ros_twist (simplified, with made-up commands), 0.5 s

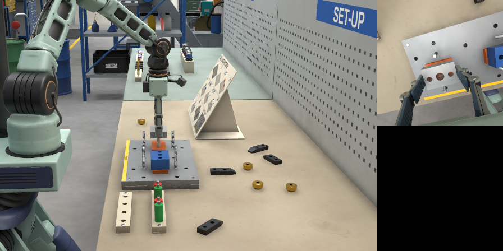R 363 392 105, 0 1 -100, -1 -100 -1, 79. Base. Camera 312 -1302 630, 9 95 -29, 100 -9 1

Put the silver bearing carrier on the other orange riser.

twist: {linear: {x: -0.001, y: 0.002, z: -0.016}, angular: {x: 0.00, y: 0.00, z: 0.01}}
gripper: {position: 0.068}
cmd_vel: {linear: {x: 0.000, y: 0.000}, angular: {z: 0.000}}
